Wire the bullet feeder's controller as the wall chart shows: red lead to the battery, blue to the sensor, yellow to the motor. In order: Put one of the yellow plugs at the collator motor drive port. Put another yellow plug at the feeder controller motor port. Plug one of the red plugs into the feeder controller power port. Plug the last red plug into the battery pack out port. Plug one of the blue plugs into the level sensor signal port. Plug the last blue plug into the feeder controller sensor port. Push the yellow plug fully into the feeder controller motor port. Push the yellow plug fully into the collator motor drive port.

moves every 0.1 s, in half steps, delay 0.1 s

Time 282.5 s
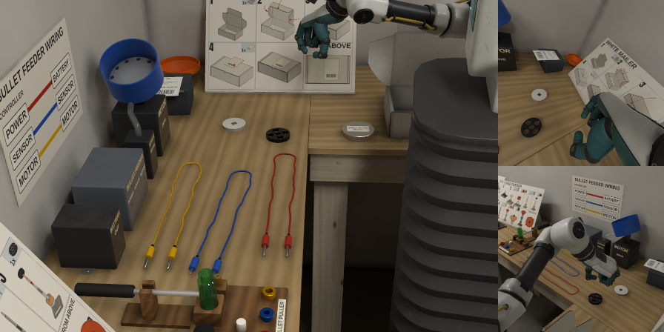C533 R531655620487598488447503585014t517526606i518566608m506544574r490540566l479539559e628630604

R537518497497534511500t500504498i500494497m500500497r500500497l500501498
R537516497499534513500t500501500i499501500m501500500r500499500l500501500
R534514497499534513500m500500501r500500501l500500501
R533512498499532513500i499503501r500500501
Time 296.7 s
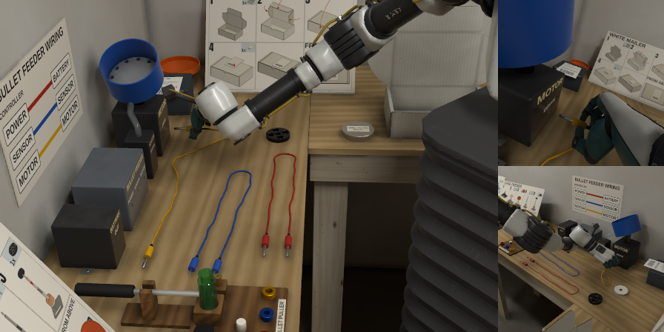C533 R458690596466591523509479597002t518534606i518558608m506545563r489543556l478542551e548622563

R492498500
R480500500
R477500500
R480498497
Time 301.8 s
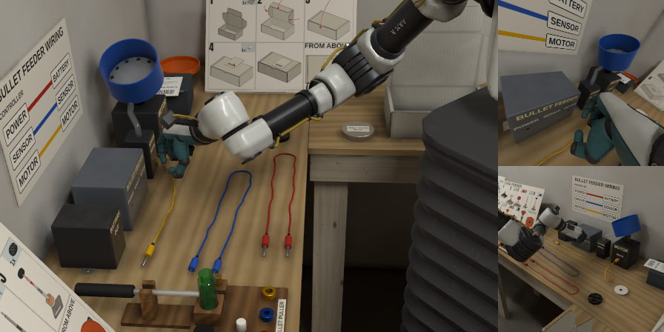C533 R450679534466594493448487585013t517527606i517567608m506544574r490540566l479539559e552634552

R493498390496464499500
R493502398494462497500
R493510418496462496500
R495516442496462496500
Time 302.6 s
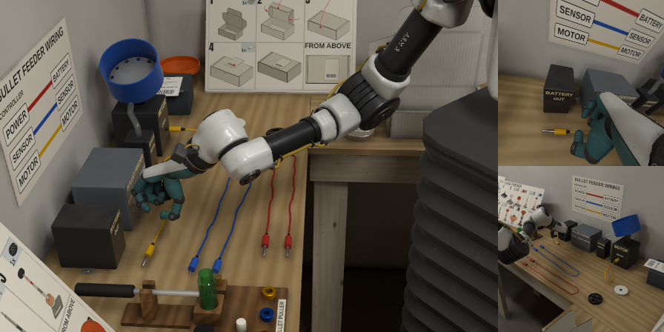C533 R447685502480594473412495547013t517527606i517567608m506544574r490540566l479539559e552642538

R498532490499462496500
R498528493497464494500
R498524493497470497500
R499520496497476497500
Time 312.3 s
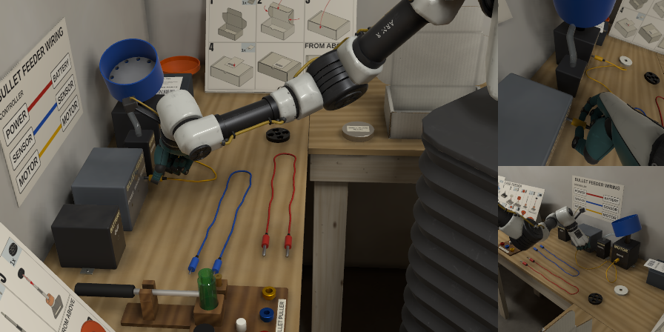C533 R443690542463591481515526595004t518533606i520559609m506546562r489543555l478542550e538633540

R508480500501494499500t499491501i499509499m500499505r501498503l500500502
R516466498503484500500t499496500i497508499r501498506l500499504
R528456494504474501500i497505500m500498508r500499504l501498504
R544456490504470501500i499500500m500499508r500499506l501497506
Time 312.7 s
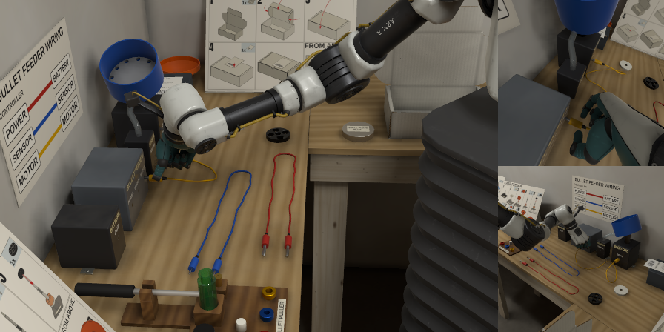C533 R445686541464591480508525597015t517526607i518567608m506545566r490541559l478542553e539631545

R559464479506466500500i500499500m500499507r500499505
R570478468504462501500i500499500r500499505l500500503
R580488458504460501500m500500502r500500502l500500502
R586492455506460503500r500500502
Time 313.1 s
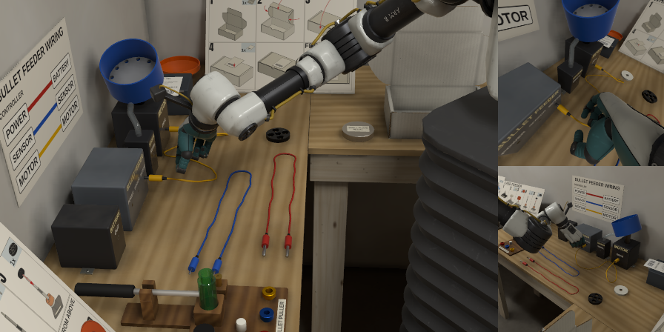C533 R458680537468592475483521596013t517527606i518567608m506543573r490540565l478540558e547623561

R587494454506460503500r500500501
R584496454506460503500
R584496454504460501500
R584498454504460501500
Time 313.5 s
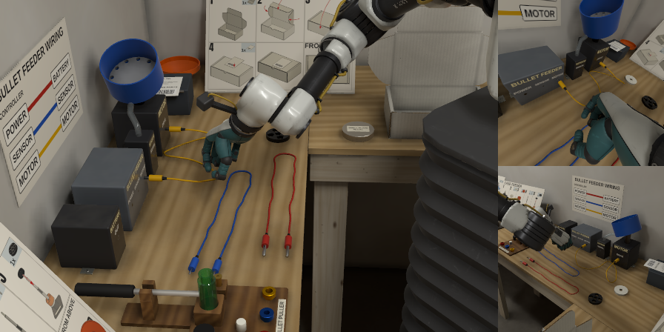C533 R475679528474592471457516589013t517527606i518567608m506543574r490540566l478539559e555613573

R584496454504460501500
R584496454504462504500
R583496452504462504500
R583498452506462503500
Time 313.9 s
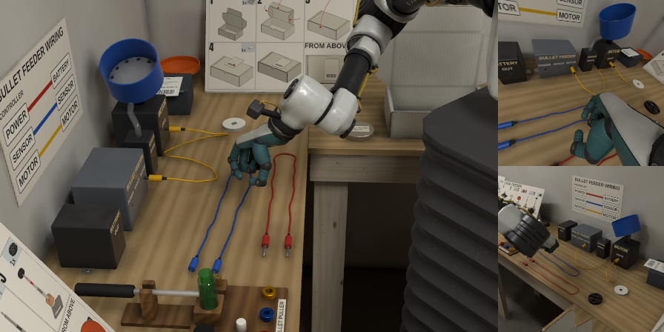C533 R493679519481593468434512574013t517527606i518567608m506543574r490540566l478539559e565612577

R579500454506460503500
R570506457504460504500
R552516464504460504500
R536526471504460504500
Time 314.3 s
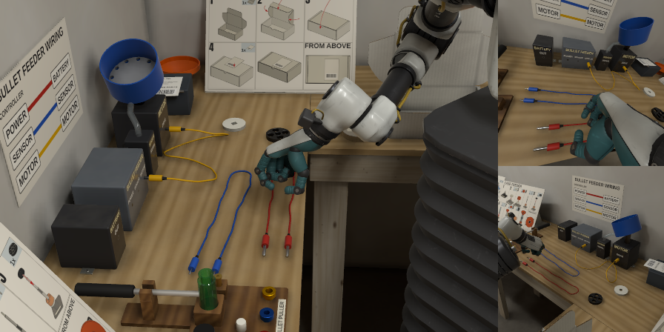C533 R509679510487594467416507553013t517527606i518567608m506543574r490540566l478539559e589622572

R521536476501460504500
R511542480501462504500
R504542484501464504500
R500540486500466506500
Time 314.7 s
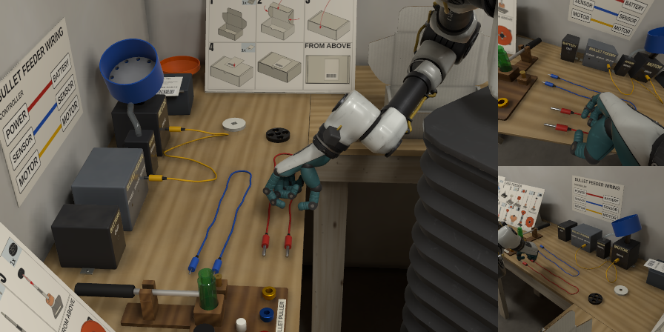C533 R513687506493594467404503528013t517527606i518567608m506543574r490540566l478539559e598623569

R500534489500472506500
R498526490501478504500
R500514492501486501500
R500504494
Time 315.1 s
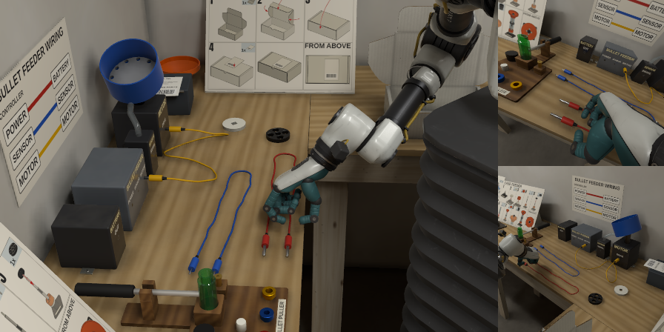C533 R513694505497594466400500510013t517527606i518567608m506543574r490540566l478539559e598624568

hold
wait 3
R497500497
R497502497
hold
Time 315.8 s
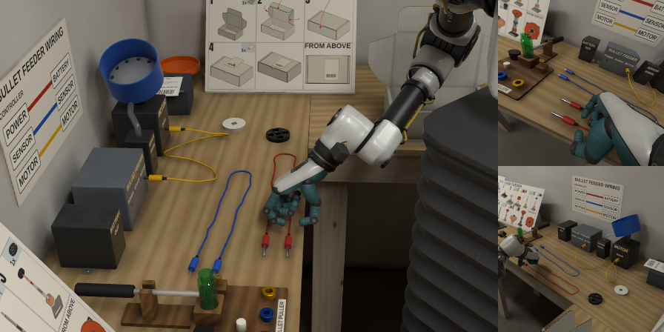C533 R513695504497594466400500509013t517527606i518567608m506543574r490540566l478539559e598624568

hold
hold
R497502483
R493508470
R493512468
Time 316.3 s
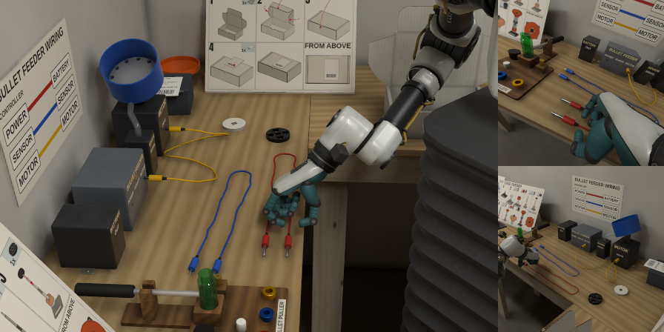C533 R513695504497594466400500509013t517527606i518567608m506543574r490540566l478539559e598626566

R495514476500500500500
R497514486
R498514493
R500514497
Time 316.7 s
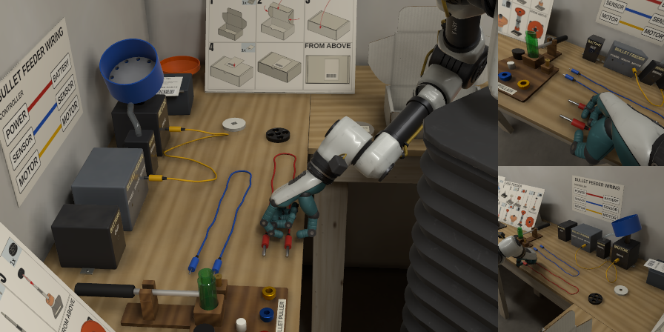C533 R512698499497594466400500509013t517527606i518567608m506543574r490540566l478539559e601633558

R500512497
R500510497
R500508497
R500506497
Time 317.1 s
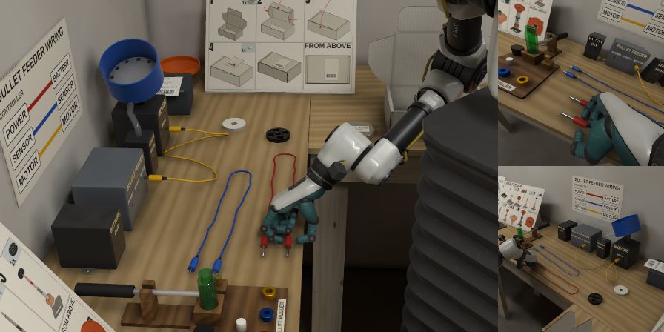C533 R512701499497594466400500509013t517527606i518567608m506543574r490540566l478539559e602634556

hold
hold
Rt500504501i500495500
hold
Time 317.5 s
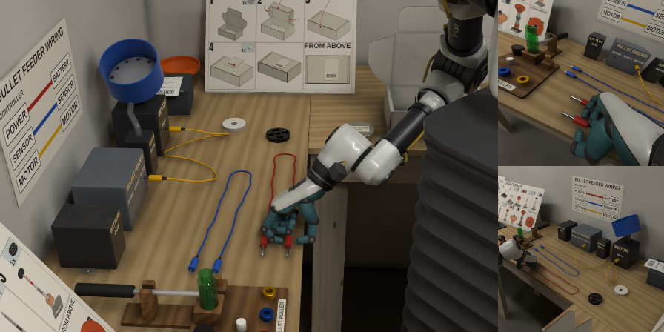C533 R512701499497594466400500509012t517528606i518566607m506543574r490540566l478539559e602634556

hold
Rt500503501i501496501
Ri501496501
Rt500503500i501495500
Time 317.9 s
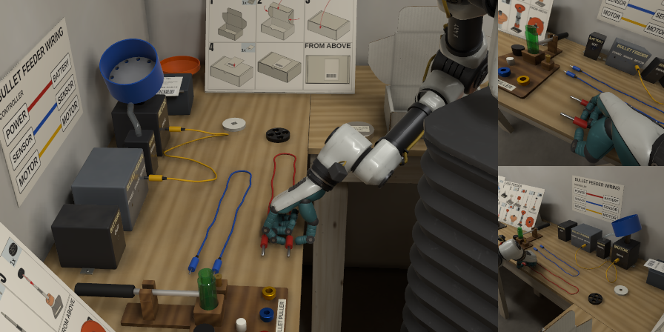C533 R512701499497594466400500509007t518531606i518562608m506543574r490540566l478539559e602634556

Rt499503500i500495500
Ri499500500
R501504499t500502499i500497499m500500499r500500499
Rt500507497i501493496m500500497r500500497l501500498
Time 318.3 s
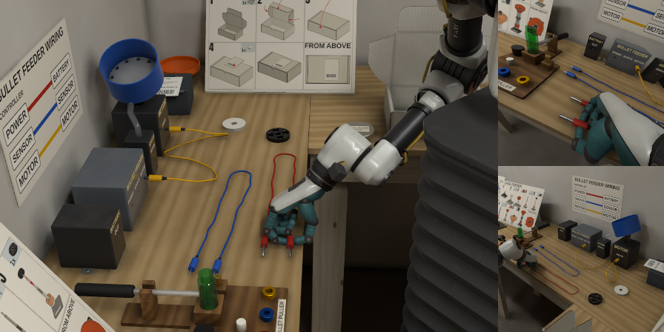C533 R511701498497594466400500508003t518533606i518558608m506543574r490540566l478539559e601634556

R500500500t501509495i502490494
R500480500500502500500m500500497r500500497l501501497
R500456500500506500500t501510496i502490495m500500497r500500497
R499438499499514499500t500506498i501493497m500500497l501500498
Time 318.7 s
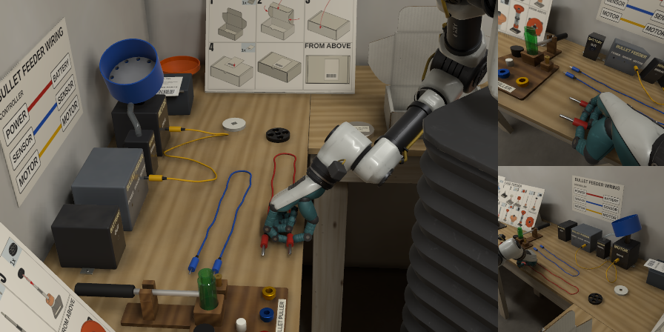C533 R511699499497594466400500509001t518534605i519557607m506543571r490540563l479540556e601634557

R496434499499524496500t500503499i501495499m500500497r500500497l500500498
R493434499500530494500t500504498i501495498m500500497l500500498
R489436500500536494500t500505498i501493497m500500497r500500497l500500498
R479444502497538494500t500506497i501492496m500500497r500501497l500501498
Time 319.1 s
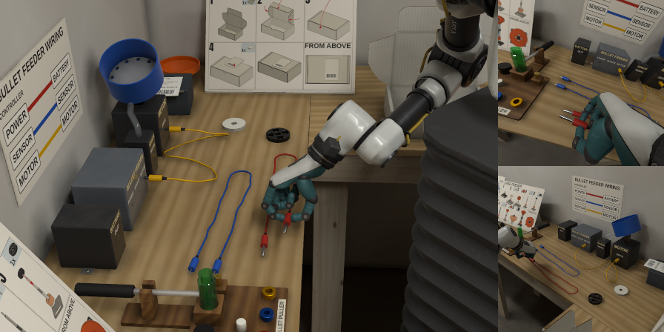C533 R510686499493594466404503527002t518534606i519558608m507544567r490540560l479540554e600632559

R469454506497538494500t501507496i502491495m500500497l500501498
R455468512497538494500t501509496i502490495m500501498
R444482515496538496500t501510495i502489494r499501499l500501499
R434490516496538496500t501508496i502491495m500501499l500501499
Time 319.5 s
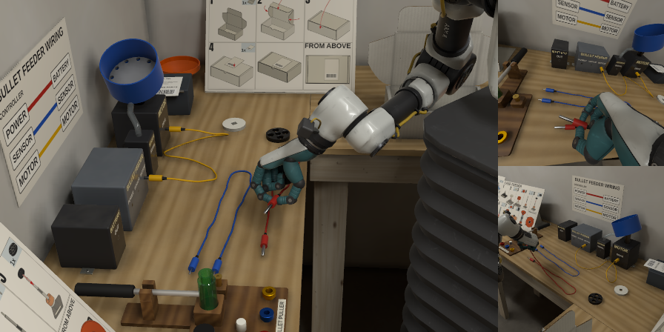C533 R503678502487593466415508552001t518534606i519557608m507544563r490541557l478541552e594635558

R432496518496538496500t500505498i501494497r499501499
R431496519496540496500t501504498i501495497r500501499
R431498519496540496500t501503498
R430496518496538496500r500501500
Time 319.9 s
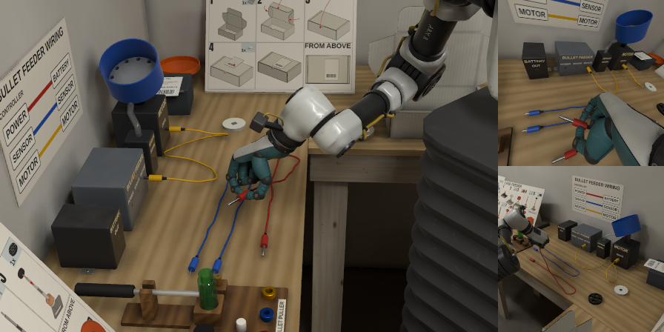C533 R489678506481592466432512573002t518534606i518557608m507545563r490542556l478542551e578637556

R430498518496538496500
R430496518496538496500
R431498519496538496500t500504498
R432498518497538497500
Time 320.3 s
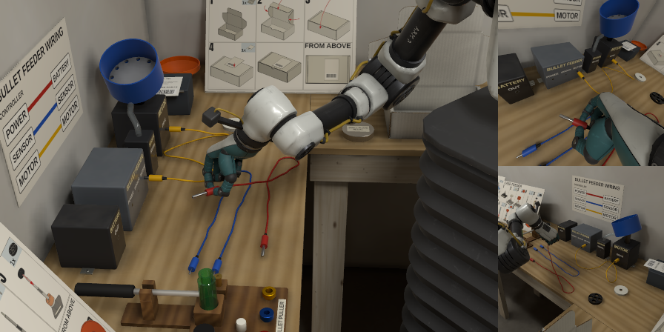C533 R474678510475592469455517587002t518534606i518557608m507545563r490543556l478542551e564639551

R435500518496538499500
R445504513496534499500t500505498i501494497
R455512509496530499500t500504498i501495497
R463520506496528499500
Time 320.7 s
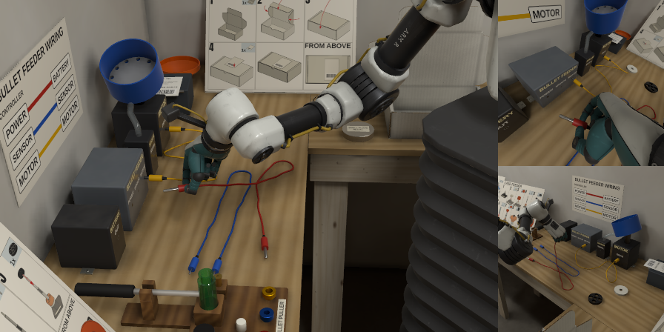C533 R461679514469591473478521595002t518534606i518557608m507545563r490543556l478542551e553640543

R470526505496528499500
R476534502496528499500i501495498
R480536500497528500500
R484532499497524500500
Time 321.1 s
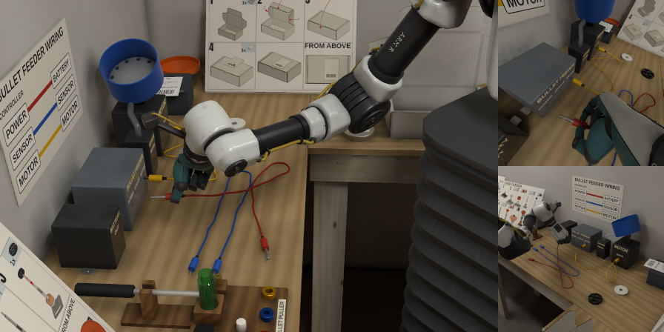C533 R455685515465591476498525597002t518534606i518558608m507545563r490543556l478542551e547642533

R489524500499518501500
R494514500499510501500
hold
hold
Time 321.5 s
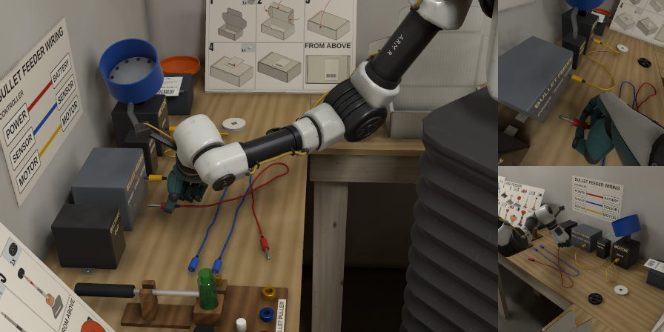C533 R452690516462590479509526596002t518534606i519558608m507545563r490543556l478542551e545642527

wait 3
R503496500
hold
R503494500
hold
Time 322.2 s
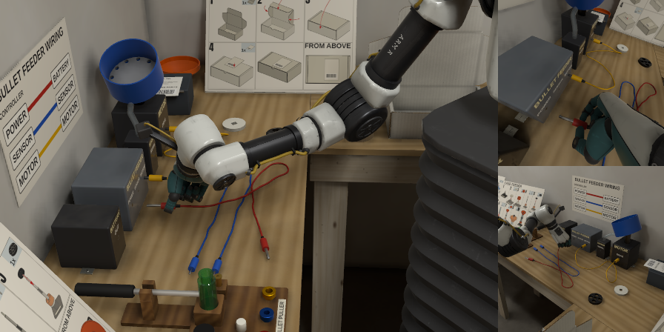C533 R452690516462590479509526596002t518534606i519558608m507545563r490543556l478542551e545643527

hold
hold
R494498500501506499500
R486498500500510497500
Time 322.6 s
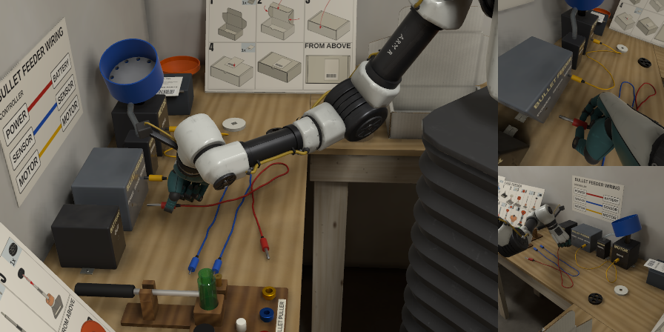C533 R452690516462590479509526596002t518534606i519558608m507545563r490543556l478542551e545642527

R479498499500510497500
R479498499500508497500
R479496499
R480496500500502500500
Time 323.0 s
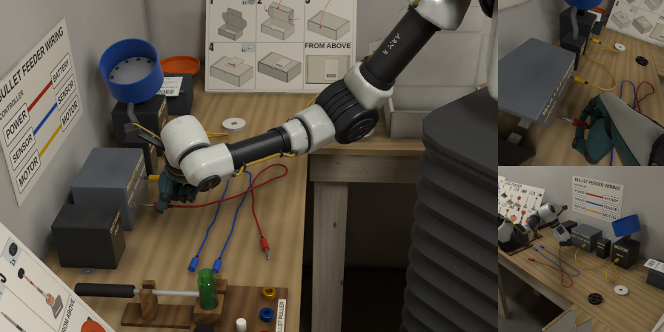C533 R448690516463591481516526595002t518534606i519558608m507545563r490543556l478542551e540641523

R482496502
R482496502
R487496502
hold
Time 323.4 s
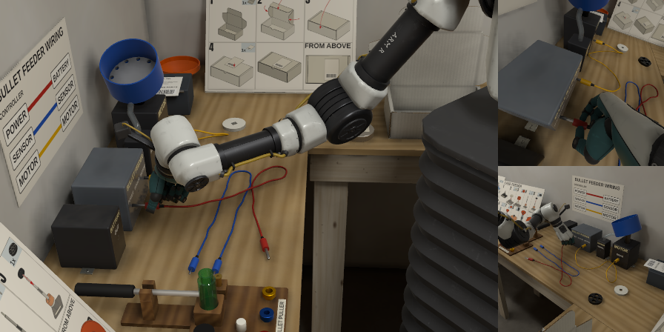C533 R444690517463591481516526595002t518534606i519558608m507545563r490543556l478542551e537639520

hold
hold
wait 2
R496496499
R489494497t501506497i501492496
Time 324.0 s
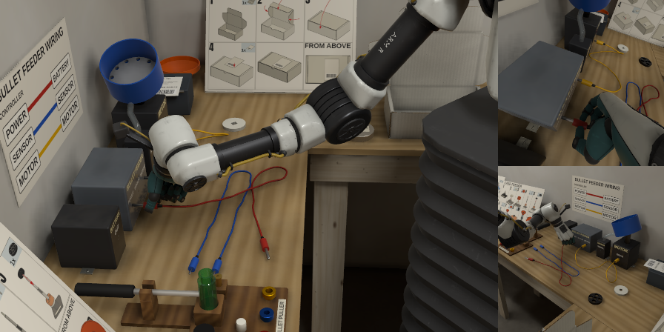C533 R443690517463591482516526595002t518534606i519558608m507545563r490543556l478542551e536639520

R486494497t502508496i502490495
R486494497t501509496
R484494499t502511495i503488494
R483494497t502513494i502486492
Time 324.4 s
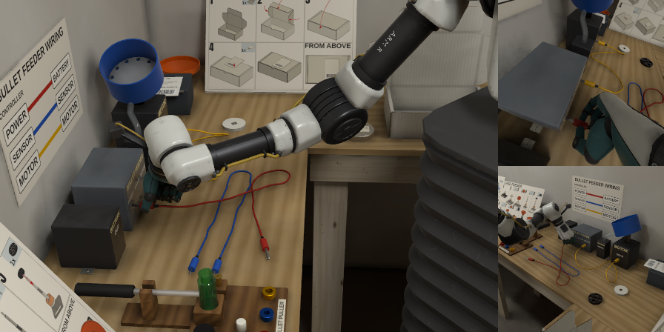C533 R441690517463591482516526595002t517534606i519557608m507545563r490543556l478542551e534638518

R483492497t502515492i500484490
R480490495t503516491i497482486
R480492495t505518490i501480485
R480492495t506518490
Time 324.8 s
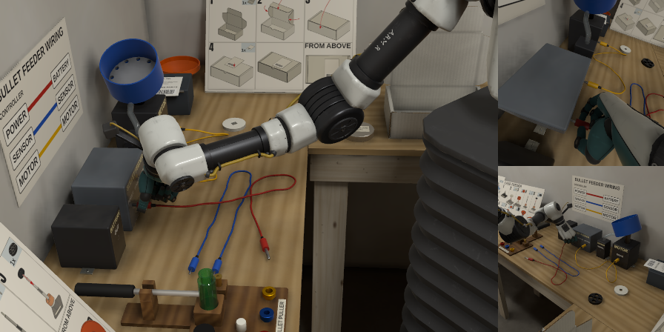C533 R439690517463591482517526595001t515536605i519557608m507545563r490543556l478542551e532637516

R477490495
R474490495t507518490i504480487
R472490495t506518490
R474490495
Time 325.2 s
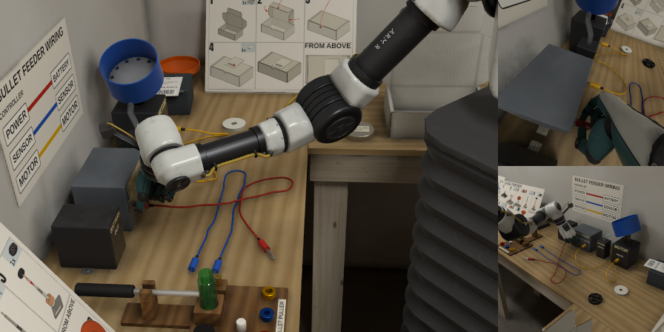C533 R437690517463591482517526595000t514536605i519557608m507545563r490543556l478542551e530636514

R482488493
hold
R493492496
R500494497
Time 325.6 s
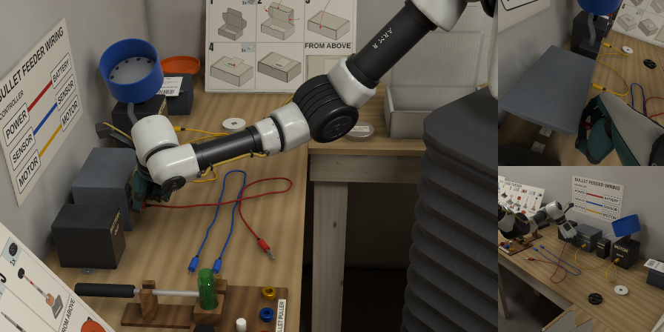C533 R436690517463591482517526595000t514536605i518558608m507545563r490543556l478542551e529635514

R507496498
R513498498
R513498498
hold
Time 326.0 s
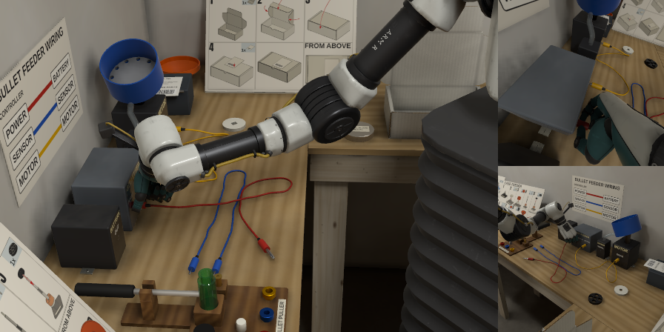C533 R436690517462591482516526595001t516535605i519557608m507545563r490543556l478542551e531636516

hold
R507496498t503515492i503485491
R504494499t501505497i501494497
Rt500499500i500501500
R507490498t500497500i500503500
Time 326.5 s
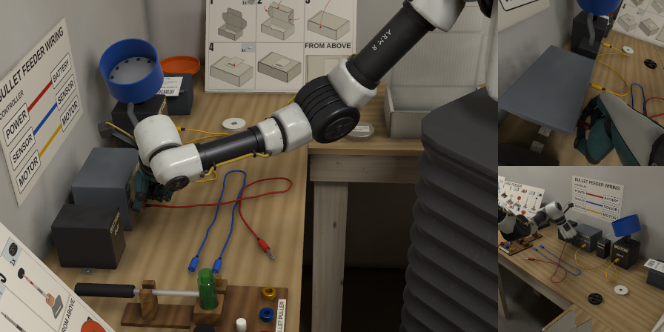C533 R436690517463591482516526595001t515535606i518558609m507545563r490543556l478542551e531636516

R520472497t500495500i499504499
R531456497501496501500t501491500i499509498m500499505r500499502l501498502
R547452495501486501500t501495500i499508498m500499506r500498506l500499503
R556460494503474503500i499505500m500500506r500499504l501498506
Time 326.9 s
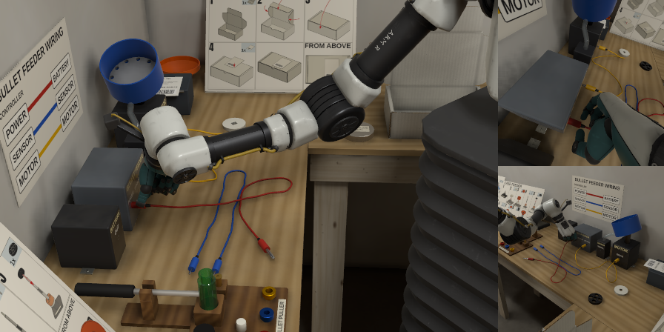C533 R441684517463591481514525596012t516528606i518565608m507544565r490542557l478541552e533637519

R558474492504464501500i500500501m500500506r500499503l500499504
R555486492504460501500t501500501m500500505r500500502
R551492491503460503500i500499500m500500504l500500502
R548494491503460503500r500500502
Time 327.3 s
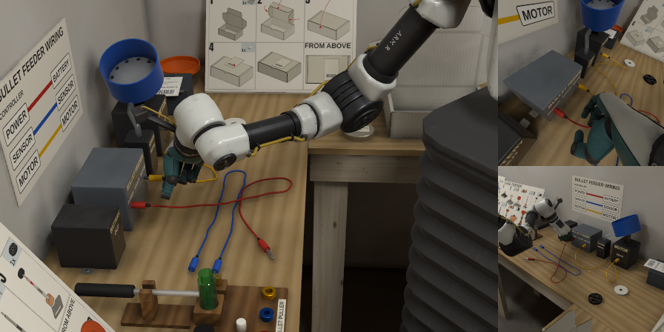C533 R452680515467591475489523597013t517527606i517567608m507544573r490541562l478540557e544640532

R548494491504460504500r500500502
R548496491506460503500r500500502l500500502
R548496491504460501500r500500502
R547496489503460503500l501500501
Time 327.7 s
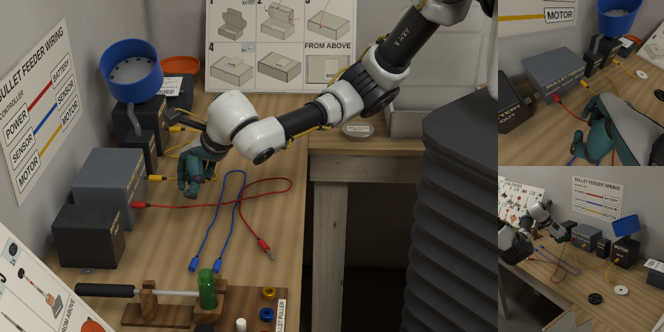C533 R462680513473591470462519591013t517527607i517567608m507544574r490541564l478540559e554639544

R547496489503460503500r500499501
R547496489503460503500r500499501
R545496491503460503500
R547496489504460504500
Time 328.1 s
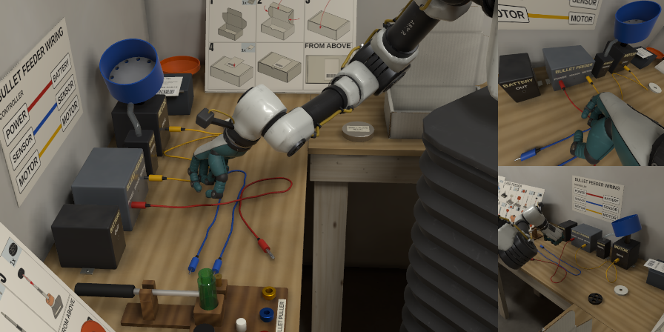C533 R472679511480592465438516577013t517527607i517567608m507544574r490540566l479540559e561633557

R545496488506460503500
R545496488506460503500
R544496490503460503500
R545498488503460503500
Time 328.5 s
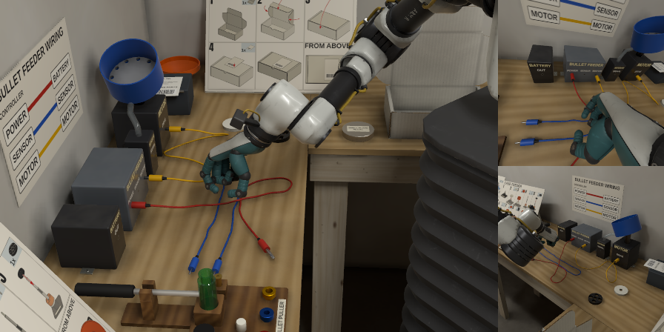C533 R481679510488593464418511557013t517527607i517567608m507544574r490540566l479540559e564623568

R542498488503460503500
R541500487503460503500
R535506487503460503500
R530512487503460503500
